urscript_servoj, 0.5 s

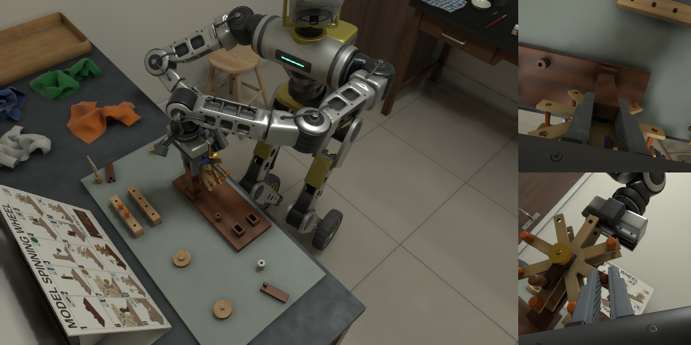R joints 59 46 -114 123 -81 -86 -116, 410 -100 136, 82 30 48, -17 -68 71, 11. L joints 94 -2 -80 60 87 -99 49, 499 -52 145, 3 0 -100, -23 -97 -1, 25. Torso joints 305. Base. Camera 944 473 938, -52 -36 -77, -59 81 2
servoj([1.0299, 0.8059, -1.9907, 2.1538, -1.4066, -1.4979, -2.0272]) # right
rq_move(230) # right
servoj([1.6411, -0.0391, -1.4049, 1.0509, 1.5251, -1.7337, 0.8627]) # left
rq_move(197) # left
set_torso([0.305])
set_base([0.000, 0.000, 0.0000])

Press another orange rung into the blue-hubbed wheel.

servoj([1.0383, 0.8051, -1.9745, 2.0951, -1.3940, -1.4714, -1.9698]) # right
rq_move(255) # right
servoj([1.6353, -0.0360, -1.4037, 1.0615, 1.5324, -1.7391, 0.8646]) # left
rq_move(255) # left
set_base([0.000, 0.000, -0.0004])
